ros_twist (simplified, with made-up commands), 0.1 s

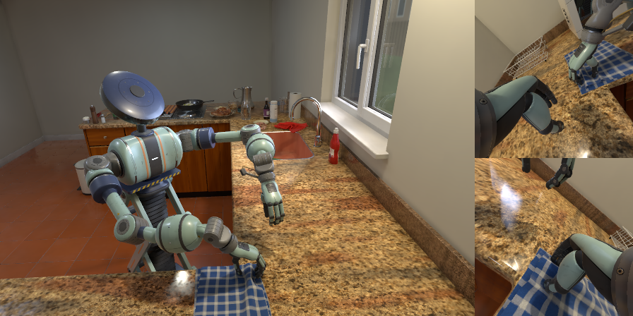R 721 -50 18, 2 1 -100, 65 76 2, 42, tips 15 18 124, 21 76 125, 4 75 125, -12 75 122. L 681 120 126, 3 -2 -100, -86 50 -3, 39, tips 15 -20 124, 21 -74 125, 4 -74 125, -12 -75 122. Camera 1242 -621 771, -64 66 -39, 73 68 -3

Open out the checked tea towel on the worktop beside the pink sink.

right_twist: {linear: {x: 0.000, y: 0.000, z: 0.000}, angular: {x: 0.00, y: 0.00, z: 0.00}}
right_gripper: {position: 0.046}
right_thumb: {thumb_x: 0.000, thumb_y: 0.000, thumb_z: 0.000}
right_index: {index_x: 0.000, index_y: -0.010, index_z: 0.002}
right_middle: {middle_x: 0.000, middle_y: 0.000, middle_z: 0.000}
right_ring: {ring_x: 0.000, ring_y: 0.000, ring_z: 0.000}
left_twist: {linear: {x: 0.000, y: 0.000, z: 0.000}, angular: {x: 0.00, y: 0.00, z: 0.00}}
left_gripper: {position: 0.040}
left_thumb: {thumb_x: 0.000, thumb_y: 0.000, thumb_z: 0.000}
left_index: {index_x: 0.000, index_y: 0.000, index_z: 0.000}
left_middle: {middle_x: 0.000, middle_y: 0.000, middle_z: 0.000}
left_ring: {ring_x: 0.000, ring_y: 0.000, ring_z: 0.000}
